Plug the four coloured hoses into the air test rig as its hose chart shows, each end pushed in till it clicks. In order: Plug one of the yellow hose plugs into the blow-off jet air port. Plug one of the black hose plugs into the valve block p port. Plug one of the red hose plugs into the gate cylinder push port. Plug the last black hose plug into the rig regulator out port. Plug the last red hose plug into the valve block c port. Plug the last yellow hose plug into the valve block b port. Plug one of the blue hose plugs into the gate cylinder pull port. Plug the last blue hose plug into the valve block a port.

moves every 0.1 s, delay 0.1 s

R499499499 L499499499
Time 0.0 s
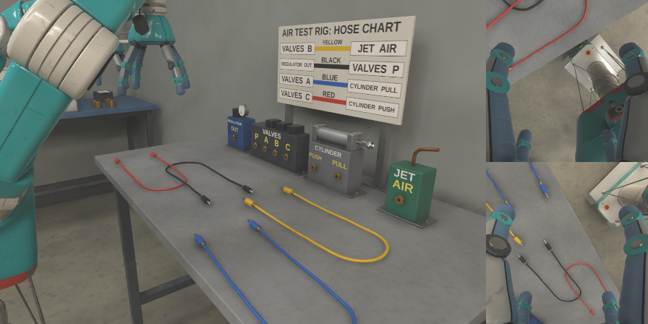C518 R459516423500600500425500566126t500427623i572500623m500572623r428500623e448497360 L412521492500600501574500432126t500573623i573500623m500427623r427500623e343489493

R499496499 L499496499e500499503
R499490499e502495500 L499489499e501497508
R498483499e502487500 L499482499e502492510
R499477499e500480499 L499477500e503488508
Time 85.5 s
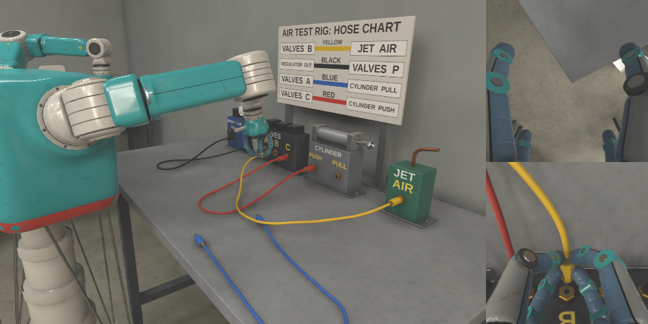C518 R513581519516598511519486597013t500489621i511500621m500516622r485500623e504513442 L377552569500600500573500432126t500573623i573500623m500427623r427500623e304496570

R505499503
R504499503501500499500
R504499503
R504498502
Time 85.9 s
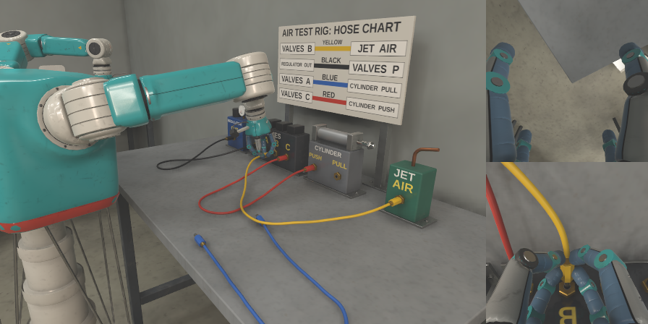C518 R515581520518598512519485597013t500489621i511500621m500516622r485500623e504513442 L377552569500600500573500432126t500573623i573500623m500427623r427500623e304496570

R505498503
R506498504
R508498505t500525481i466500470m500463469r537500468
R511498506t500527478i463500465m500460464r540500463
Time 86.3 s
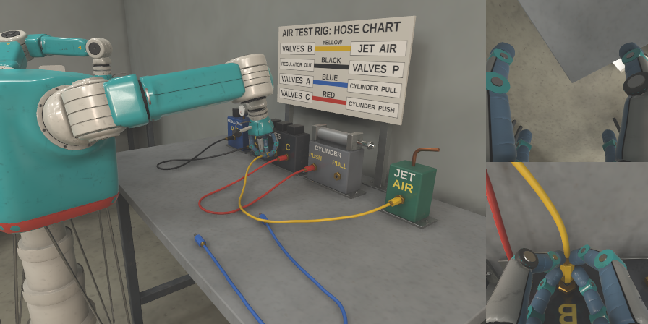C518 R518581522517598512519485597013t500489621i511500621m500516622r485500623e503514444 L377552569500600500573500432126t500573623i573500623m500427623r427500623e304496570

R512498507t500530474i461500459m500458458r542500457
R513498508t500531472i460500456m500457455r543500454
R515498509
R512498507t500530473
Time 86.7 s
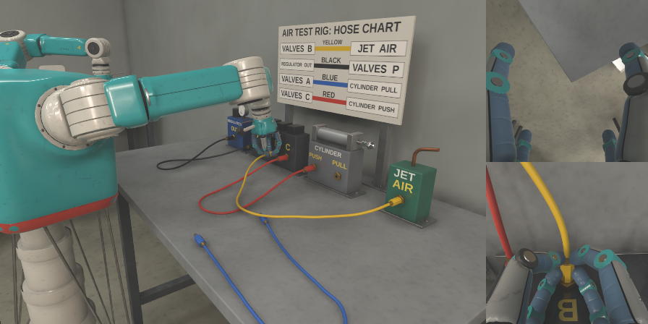C518 R519581523516598510519487597013t500490621i511500621m500516622r485500622e502516447 L376552569500600500573500432126t500573623i573500623m500427623r427500623e304496570

hold
R508498504
R503498502
R500498500
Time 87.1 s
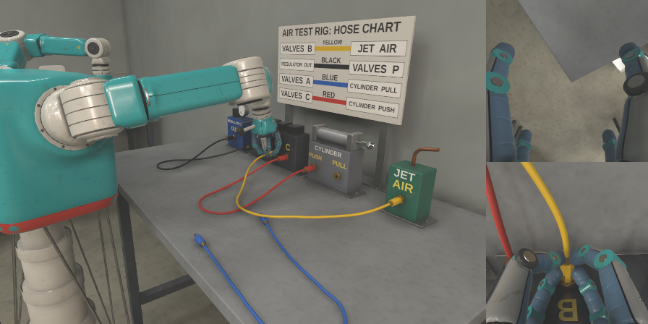C518 R519581523517598511519486597013t500490621i511500621m500516622r485500623e502516446 L376552569500600500573500432126t500573623i573500623m500427623r427500623e304496570

R498498498e501494497
R498498498
hold
hold
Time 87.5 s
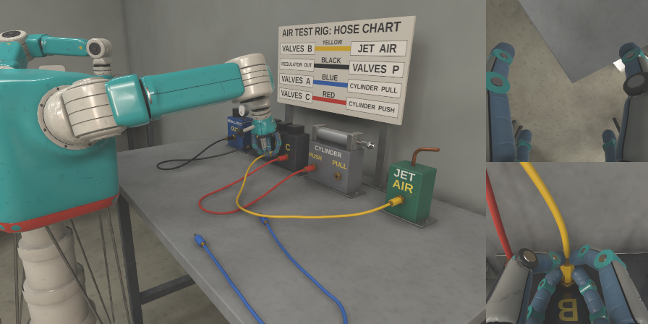C518 R519581523518598512519485597013t500490621i511500621m500516622r485500623e503514445 L377552569500600500573500432126t500573623i573500623m500427623r427500623e304496570

Rt500530474i460500458m500457456r543500455
Rt500521483i468500472m500465470r535500470
Rt500501497i492500494m500488492r512500492
Rt500486502i513500501m500508500r491500500
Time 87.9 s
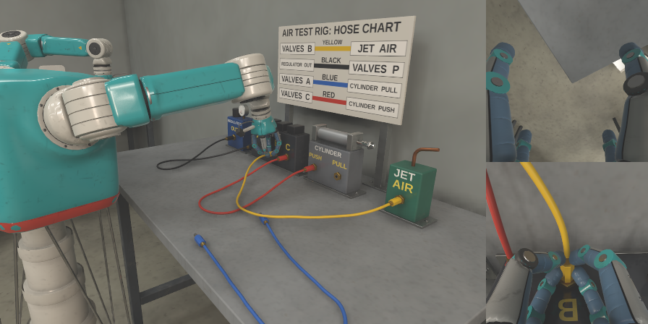C518 R519581523518598512519485597014t500489621i512500621m500516622r485500623e503514445 L377552569500600500573500432126t500573623i573500623m500427623r427500623e304496570

Rt500483503i516500502m500511501r488500501
Rt500483503i518500502m500513501r487500501
Rt500492501i510500502m500508501
Rt500499500i503500500m500503500r497500500
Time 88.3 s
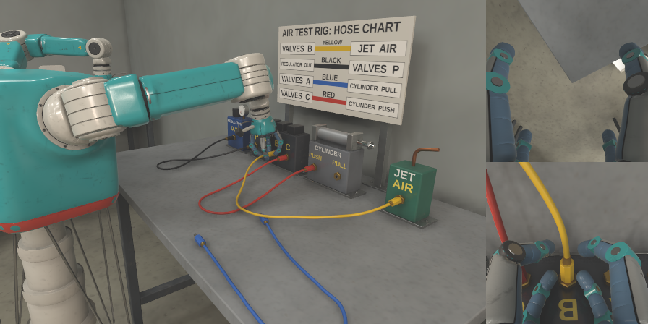C518 R519581522518598512519485597043t500471623i528500623m500527623r473500623e503514445 L377552569500600500573500432126t500573623i573500623m500427623r427500623e304496570

R499499499i499500500
Rt500502500m500499500r501500500
Rr501500500
hold
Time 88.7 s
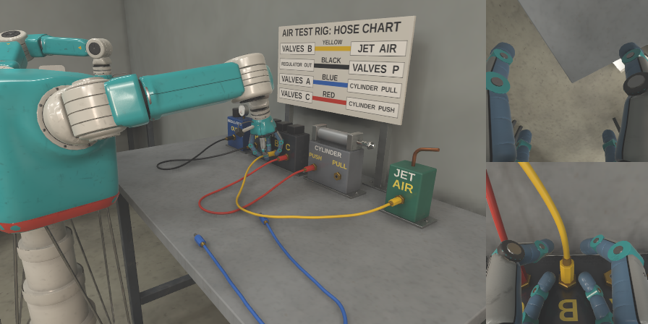C518 R519581522518598512519485597041t500473623i527500623m500527623r473500623e503514445 L377552569500600500573500432126t500573623i573500623m500427623r427500623e304496570

R498496498
R493485494
R488472488500498500500
R486467473500493500500
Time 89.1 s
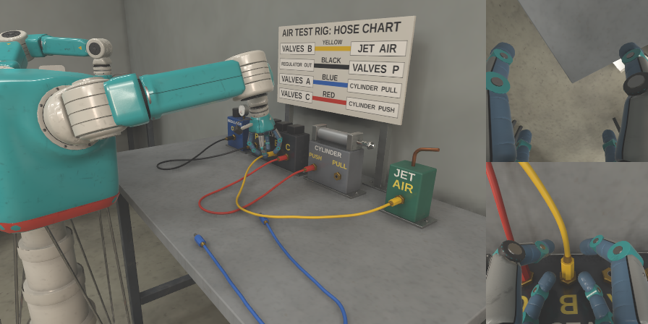C518 R516576520518598512518485597040t500473623i527500623m500527623r473500623e504510442 L377552569500600500573500432126t500573623i573500623m500427623r427500623e304496570

R486470458499487500500
R492481448499482501500
R496493443499479501500e510490440
R499501441499478501500
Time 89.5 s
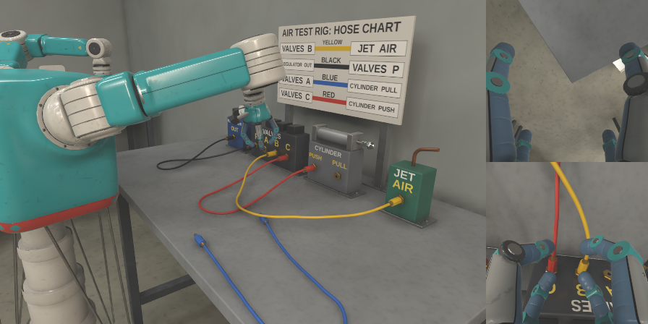C518 R513568499514598515494486599040t500473623i527500623m500527623r473500623e509504419 L377552569500600500573500432126t500573623i573500623m500427623r427500623e304496570

R500502441499477500500
R500502442499476500500
R500502443499476500500
R501503443499476500500
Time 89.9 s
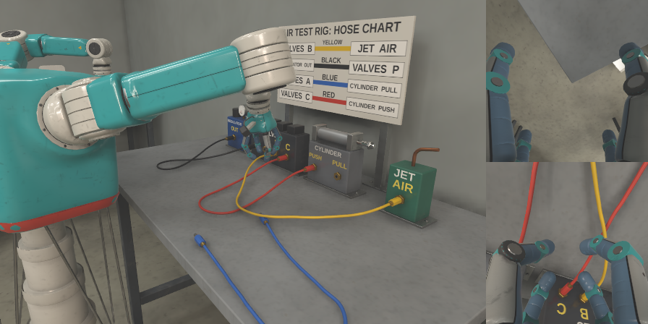C518 R513569475508598518460486591040t500473623i527500623m500527623r473500623e508504393 L377552569500600500573500432126t500573623i573500623m500427623r427500623e304495570

R501503443499476500500
R501502442498476500500
R501503442499476500500
R500506442499478500500
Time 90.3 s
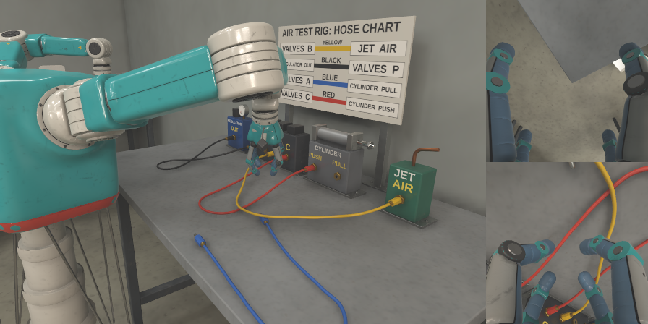C518 R513570450500598519431487571040t500473623i527500623m500527623r473500623e498503370 L377552569500600500573500432126t500573623i573500623m500427623r427500623e304495570

R500508443499480499500
R500511450499483499500
R499514459499487500500
R499514470499493500500
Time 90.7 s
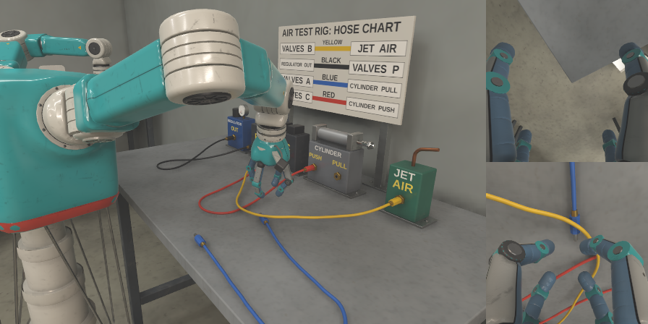C518 R513576429496598518416487552040t500473623i527500623m500527623r473500623e487501356 L377552569500600500573500432126t500573623i573500623m500427623r427500623e304495570

R499511480
R499506490
hold
hold
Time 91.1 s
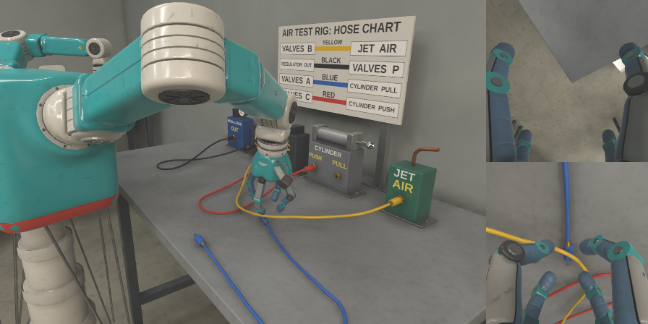C518 R513579423496598517415487551040t500473623i527500623m500527623r473500623e484500354 L377552569500600500573500432126t500573623i573500623m500427623r427500623e304495570

R500499500
R500500499500499500500
R501507494
R501515489
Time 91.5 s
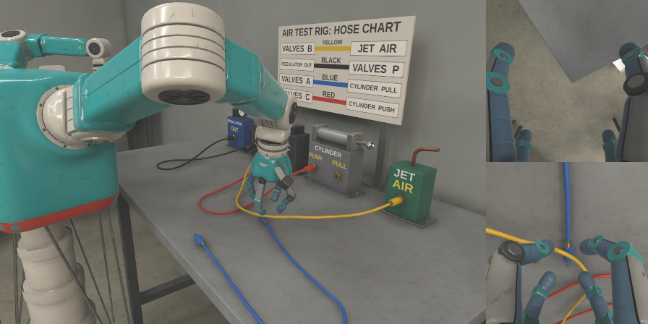C518 R513580423495598517414487550040t500473623i527500623m500527623r473500623e484500354 L377552569500600500573500432126t500573623i573500623m500427623r427500623e304495570

R501521489500499500500
R501522493
R500519496
R499514499
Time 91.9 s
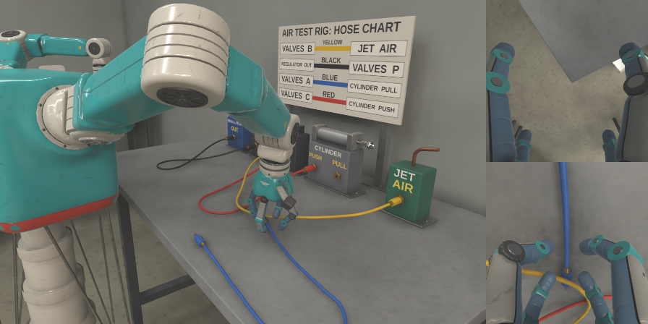C518 R513590419495598517414487549040t500473623i527500623m500527623r473500623e485501354 L377552569500600500573500432126t500573623i573500623m500427623r427500623e304495570

R498507506
R496502512
R495502517
R495502518r501500500
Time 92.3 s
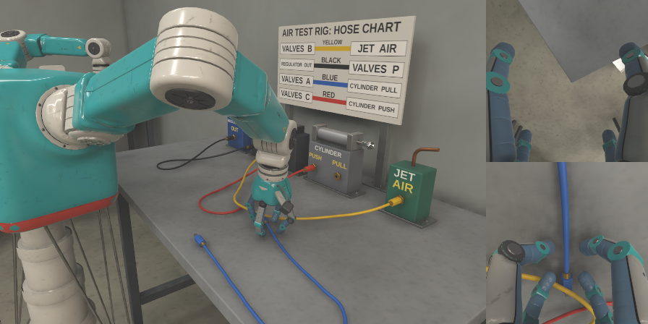C518 R512591423496599517414488549040t500474623i526500622m500527623r473500623e488502357 L377552569500600500573500432126t500573623i573500623m500427623r427500623e304495570

R494502517
R494502515t500499500i501500501
R496502510
hold
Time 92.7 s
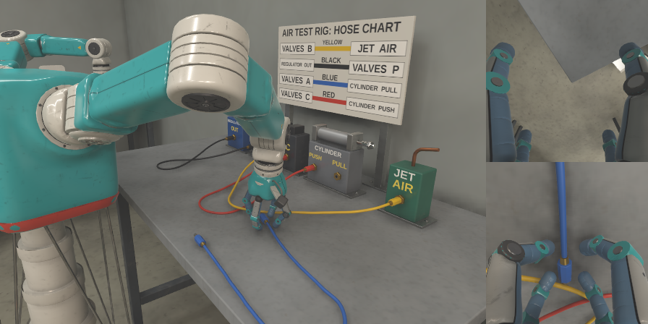C518 R511591428496599516414488549040t500473623i526500622m500527623r474500623e491503359 L377552569500600500573500432126t500573623i573500623m500427623r427500623e304495570

Rt500499501r500500501
Ri501500502
hold
hold
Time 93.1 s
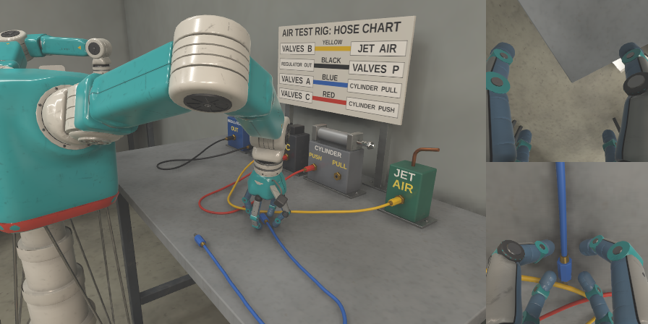C518 R511591428496599516414488549040t500473623i526500623m500527623r474500624e491503360 L376552569500600500573500432126t500573623i573500623m500427623r427500623e304495570

R499502502r499500500
hold
Ri502500501
R500502502501499500500
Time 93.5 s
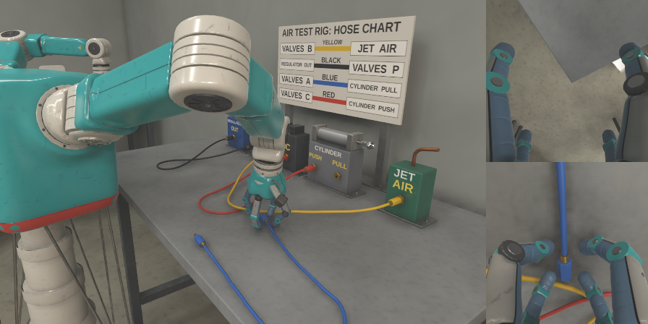C518 R511591428496599516414488549040t500473623i526500623m500527623r473500624e491503360 L377552569500600500573500432126t500573623i573500623m500427623r427500623e304495570

R501503502501498500500t500504500i496500500m500496500r505500499
R501503502t500505500r506500499
R501504502t500505500m500496500
Rt500505500i496500500m500496500r505500500
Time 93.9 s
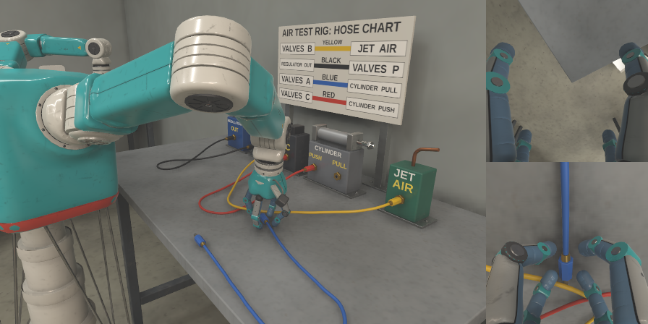C518 R511591429496599516413488548033t500478623i523500623m500524623r478500623e491504360 L377552569500600500573500432126t500573623i573500623m500427623r427500623e304495570

Rt500505500i496500500m500496500r504500500
Rm500496500r504500500
Rt500504500i496500501m500495500r505500500
Rt500504500i497500501m500495500
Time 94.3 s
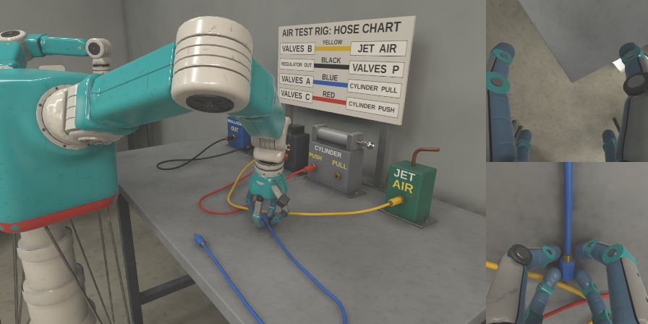C518 R511591429496598517413488548024t500482623i520500622m500519623r482500623e491504360 L377552569500600500573500432126t500573623i573500623m500427623r427500623e304495570

Rt500504500i497500501m500495500r500500501
Rt500504501i496500501m500501500r499500500
Rt500499501i496500501
Rt500499500i496500500
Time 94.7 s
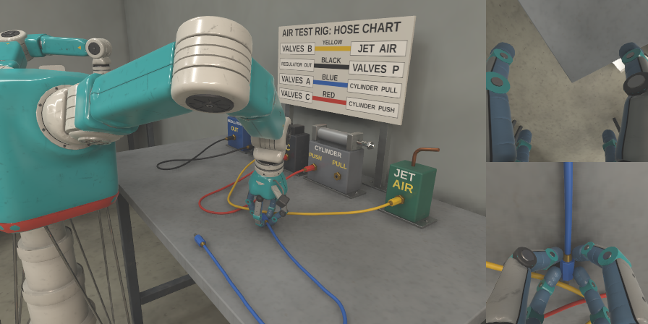C518 R511591429496598517413488548020t500486623i516500623m500519624r482500624e491504360 L377552569500600500573500432126t500573623i573500623m500427623r427500623e304495570

Rt500507496i491500495m500488495r511500495
R499500499t500521487i472500480m500469480r531500480
R501488494t500532475i461500462m500457462r543500461
R502473490500502500500t500533471i459500456m500457456r543500455
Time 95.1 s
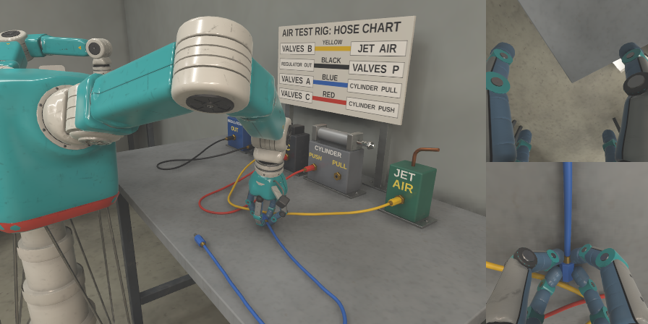C518 R512590428495598517413487548014t500489622i512500621m500516622r485500622e490503359 L377552569500600500573500432126t500573623i573500623m500427623r427500623e304495570

R505460495500511500500t500528477i464500465m500460464r539500464
R508456505500522501500t500523484i469500475m500465473r535500473
R517465518501528501500
R524479527501530501500t500523483
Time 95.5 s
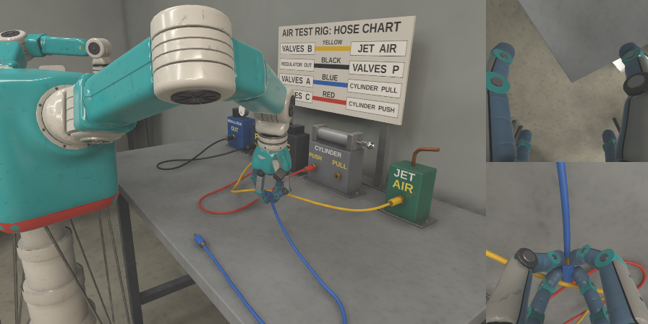C518 R516574430500598518429487570014t500489621i512500621m500516622r485500622e487501357 L377552569500600500573500432126t500573623i573500623m500427623r427500623e304495570

R527490532500531501500
R527496532500532500500
R528498532501532500500e523504531
R528500531501531500500e522502535
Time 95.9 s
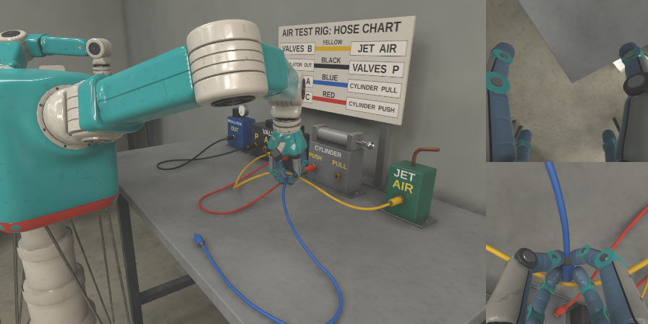C518 R528572444507598516468487594014t500489621i512500621m500516622r485500622e498503369 L377552569500600500573500432126t500573623i573500623m500427623r427500623e304495570

R530503532500531500500
R531508531500530500500
R531511528501524500500
R529514524501518499500
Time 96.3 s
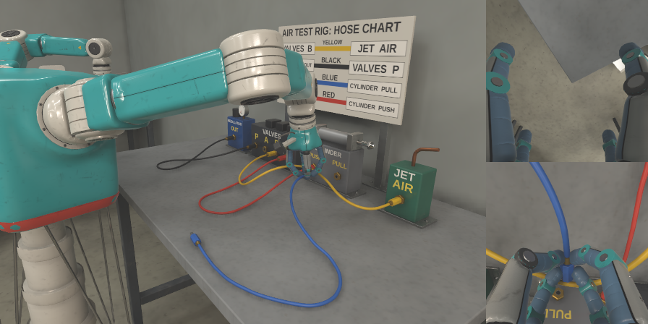C518 R542575457513598511509487599014t500489621i512500621m500516622r485500622e506506386 L377552569500600500573500432126t500573623i573500623m500427623r427500623e304495570

R523514517500510499500i469500474
R516511511
R508505505
hold
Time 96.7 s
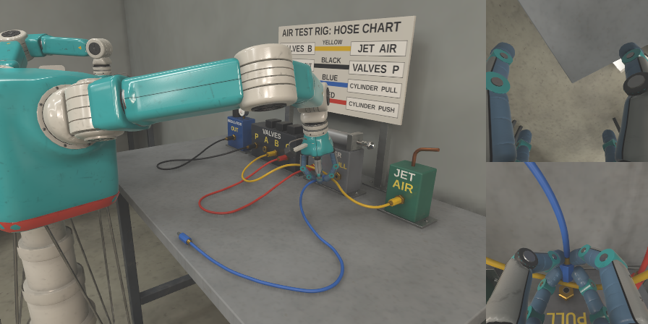C518 R549581463515598510518488598014t500489621i512500621m500516622r485500622e509510394 L377552569500600500573500432126t500573623i573500623m500427623r427500623e304495570

hold
hold
hold
R502500501501501499500
R504501502502501498500
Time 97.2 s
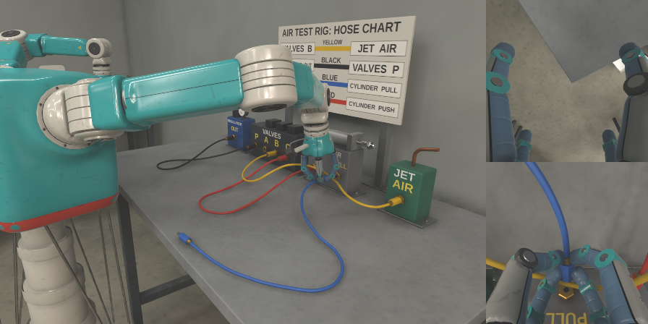C518 R549580463515598510518487598014t500489621i512500621m500516622r485500622e509510394 L377552569500600500573500432126t500573623i573500623m500427623r427500623e304495570

R505501503502501498500
R505501503502501498500
R504500502501501498500
R504499502
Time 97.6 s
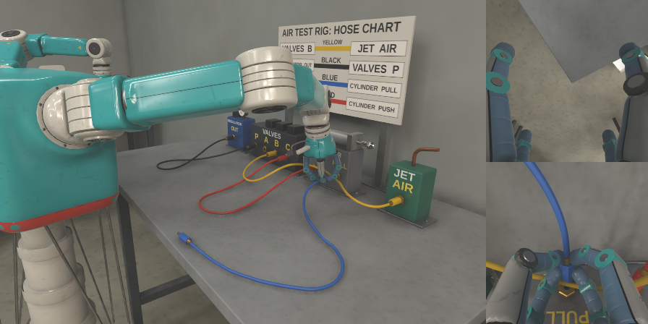C518 R551582464518598513519484597014t500489621i512500621m500516622r485500622e510511395 L377552569500600500573500432126t500573623i573500623m500427623r427500623e304495570

R505498503
R505499504
R506499504
R508498504e501499509
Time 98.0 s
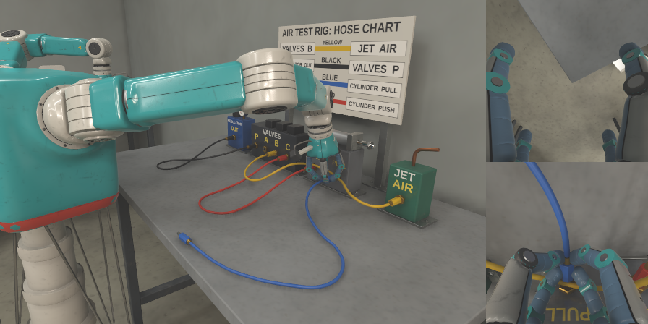C518 R554582466519597512519484597014t500489621i512500621m500516622r485500622e510512397 L377552569500600500573500432126t500573623i573500623m500427623r427500623e304495570

R511498506t500527480i465500469m500462467r538500467
R512499508t500529476i463500463m500459461r540500461
R513498508t500531472i460500458m500457456r542500456
R515498510
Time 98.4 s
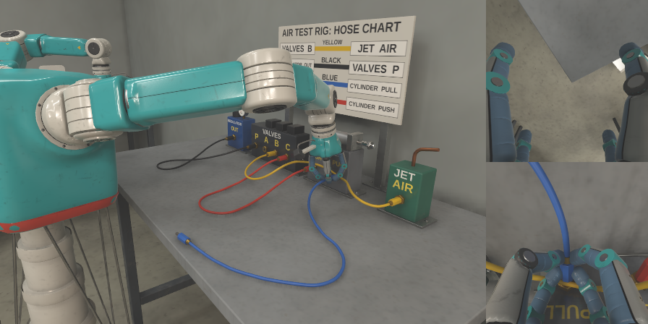C518 R555582467518598511519485597014t500489622i512500621m500516622r485500622e511512401 L376552569500600500573500432126t500573623i573500623m500427623r427500623e304495570

R516498510
R514498509r542500456
R511498506
R506498504
